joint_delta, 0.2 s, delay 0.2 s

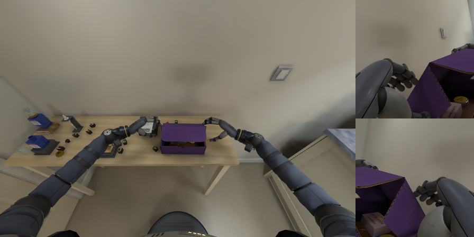R joints 15 45 -26 90 136 -42 -67, 529 -166 136, 16 79 -59, 61 39 69, 83, tips 16 -3 124, 21 95 126, 4 95 125, -13 94 122, -28 93 108. L joints 20 42 -32 93 129 -37 -60, 535 116 145, 12 -78 -61, -61 43 -67, 51, tips 16 -14 125, 21 -79 125, 4 -81 125, -12 -82 121, -28 -84 109. Torso joints 795. Base. Head 0 46. Camera 131 0 648, 70 0 -72, 0 -100 0

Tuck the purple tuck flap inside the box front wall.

R548523484448495469563497t499502500i500500500m501500501r500501500l500503499 L614650361656341695800502t500501499i501498501m499500500l500500500 B500500500 E501500
